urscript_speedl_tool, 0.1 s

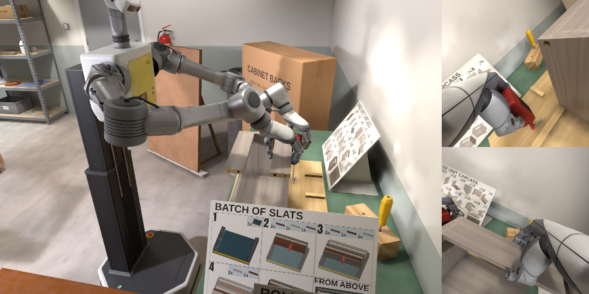R 185 496 904, 7 97 21, 97 -2 -22, 53, tips 13 17 134, 26 86 135, 7 87 135, -11 87 131. L 291 595 1155, -3 100 -5, -85 0 53, 35, tips 14 -25 134, 20 -77 135, 5 -76 135, -12 -64 130. Base. Camera 1509, -1 45 89, 100 3 0

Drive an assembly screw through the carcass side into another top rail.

speedl(in_tool([0.000, 0.000, 0.000, 0.00, 0.00, 0.00]), a=5) # right
rq_move(160) # right
set_thumb([0.000, 0.000, 0.000]) # right
set_index([0.000, 0.000, 0.000]) # right
set_middle([0.000, 0.000, 0.000]) # right
set_ring([0.000, 0.000, 0.000]) # right
speedl(in_tool([-0.010, -0.024, 0.000, 0.00, 0.00, 0.00]), a=5) # left
rq_move(206) # left
set_thumb([0.000, 0.000, 0.000]) # left
set_index([0.000, 0.000, 0.000]) # left
set_middle([0.000, 0.000, 0.000]) # left
set_ring([0.000, 0.000, 0.000]) # left
set_base([0.000, 0.000, 0.00])
